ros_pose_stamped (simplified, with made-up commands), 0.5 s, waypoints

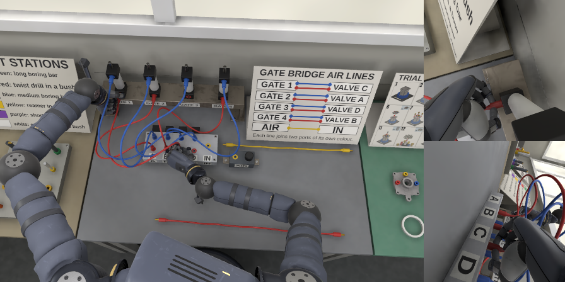R 550 93 49, 91 0 -42, 2 100 6, 1, tips 14 36 106, 18 58 108, 6 46 62, -10 44 55, -23 42 51. L 698 313 118, 43 -62 -66, 7 -70 71, 0, tips 16 -36 105, 18 -58 107, 6 -45 63, -10 -43 55, -22 -42 51. Base. Camera 82 -48 1191, 40 2 -92, 5 -100 0
right_pose: {position: {x: 0.5495, y: 0.0928, z: 0.0489}, orientation: {x: 0.027, y: 0.842, z: 0.020, w: 0.539}}
right_gripper: {position: 0.0009}
right_thumb: {thumb_x: 0.0144, thumb_y: 0.0357, thumb_z: 0.1056}
right_index: {index_x: 0.0183, index_y: 0.0576, index_z: 0.1081}
right_middle: {middle_x: 0.0064, middle_y: 0.0456, middle_z: 0.0625}
right_ring: {ring_x: -0.0101, ring_y: 0.0438, ring_z: 0.0553}
right_little: {little_x: -0.0225, little_y: 0.0423, little_z: 0.0508}
left_pose: {position: {x: 0.6975, y: 0.3129, z: 0.1179}, orientation: {x: 0.903, y: 0.115, z: 0.188, w: 0.369}}
left_gripper: {position: 0.0005}
left_thumb: {thumb_x: 0.0157, thumb_y: -0.0363, thumb_z: 0.1053}
left_index: {index_x: 0.0183, index_y: -0.0584, index_z: 0.1073}
left_middle: {middle_x: 0.0065, middle_y: -0.0451, middle_z: 0.0626}
left_ring: {ring_x: -0.0098, ring_y: -0.0429, ring_z: 0.0553}
left_little: {little_x: -0.0218, little_y: -0.0417, little_z: 0.0508}
base: {forward: 0.0000, left: 0.0000, turn_left: 0.000}

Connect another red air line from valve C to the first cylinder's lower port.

right_pose: {position: {x: 0.5507, y: 0.0938, z: 0.0548}, orientation: {x: 0.026, y: 0.844, z: 0.017, w: 0.536}}
right_gripper: {position: 0.0000}
right_thumb: {thumb_x: 0.0193, thumb_y: 0.0552, thumb_z: 0.0939}
right_index: {index_x: 0.0233, index_y: 0.0377, index_z: 0.0951}
right_middle: {middle_x: 0.0064, middle_y: 0.0456, middle_z: 0.0626}
right_ring: {ring_x: -0.0102, ring_y: 0.0439, ring_z: 0.0551}
right_little: {little_x: -0.0222, little_y: 0.0422, little_z: 0.0510}
left_pose: {position: {x: 0.6918, y: 0.3137, z: 0.1164}, orientation: {x: 0.902, y: 0.113, z: 0.191, w: 0.370}}
left_gripper: {position: 0.0000}
left_thumb: {thumb_x: 0.0195, thumb_y: -0.0541, thumb_z: 0.0945}
left_index: {index_x: 0.0216, index_y: -0.0403, index_z: 0.0963}
left_middle: {middle_x: 0.0065, middle_y: -0.0451, middle_z: 0.0620}
left_ring: {ring_x: -0.0101, ring_y: -0.0434, ring_z: 0.0557}
left_little: {little_x: -0.0215, little_y: -0.0421, little_z: 0.0506}
base: {forward: 0.0002, left: 0.0000, turn_left: -0.001}
